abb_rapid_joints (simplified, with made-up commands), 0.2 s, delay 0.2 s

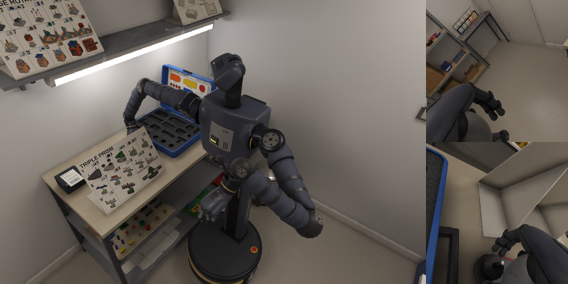R joints -28 92 -56 60 16 65 22, 149 -636 34, 2 1 -100, 52 86 1, 47, tips 15 16 124, 23 78 125, 6 78 126, -10 41 65, -21 40 59. L joints 58 54 -31 134 69 -100 41, 436 201 385, 0 0 -100, -94 34 0, 21, tips 15 -29 125, 24 -65 125, 7 -65 125, -10 -41 66, -21 -39 60. Torso joints 842. Base. Camera 880 552 1192, -61 -47 -64, -63 78 2
T_ROB_R: MoveAbsJ [-28.1,91.7,-56.1,59.9,16.2,64.6,22.1], v10, fine, tool0;
T_ROB_R: g_MoveTo 46.6;
T_ROB_R: Set_thumb [15.2,16.1,124.1];
T_ROB_R: Set_index [23.4,77.8,125.2];
T_ROB_R: Set_middle [6.3,77.6,125.5];
T_ROB_R: Set_ring [-10.2,41.0,64.9];
T_ROB_R: Set_little [-21.4,39.9,58.8];
T_ROB_L: MoveAbsJ [57.7,53.5,-30.9,133.6,69.4,-100.1,41.0], v10, fine, tool0;
T_ROB_L: g_MoveTo 21.4;
T_ROB_L: Set_thumb [14.7,-28.9,124.7];
T_ROB_L: Set_index [23.9,-65.2,125.5];
T_ROB_L: Set_middle [6.8,-65.5,125.0];
T_ROB_L: Set_ring [-9.8,-40.7,65.7];
T_ROB_L: Set_little [-21.1,-39.3,59.5];
Set_torso [841.5];
Set_base [0.0,0.0,0.0];

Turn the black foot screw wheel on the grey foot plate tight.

T_ROB_R: MoveAbsJ [-14.3,85.9,-45.3,55.5,-36.9,77.4,13.8], v300, fine, tool0;
T_ROB_R: g_MoveTo 46.7;
T_ROB_R: Set_thumb [15.3,15.9,124.1];
T_ROB_R: Set_index [23.2,77.8,125.2];
T_ROB_R: Set_middle [6.3,77.7,125.5];
T_ROB_R: Set_ring [-10.2,40.2,65.4];
T_ROB_R: Set_little [-20.8,38.9,59.4];
T_ROB_L: g_MoveTo 21.5;
T_ROB_L: Set_thumb [14.6,-28.4,124.9];
T_ROB_L: Set_index [24.1,-65.6,125.8];
T_ROB_L: Set_middle [6.8,-65.3,124.9];
T_ROB_L: Set_little [-21.7,-39.4,59.0];
Set_base [0.1,0.0,0.0];
